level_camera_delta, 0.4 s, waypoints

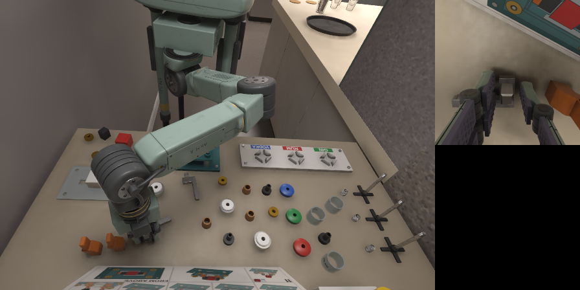R -123 538 203, 0 100 0, -89 0 -45, 28. Base. Camera 571, 7 73 68, 100 -9 0

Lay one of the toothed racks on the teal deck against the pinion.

R500500501500500500479 B500500500
